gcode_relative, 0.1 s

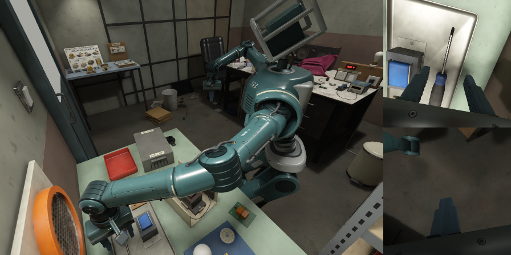R 369 -248 162, 0 0 -100, 97 25 0, 0. L 431 634 88, -1 0 -100, 62 78 -1, 56. Base. Camera 126 797 662, 29 -78 -56, -94 -33 -3

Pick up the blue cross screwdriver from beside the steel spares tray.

G4 P0
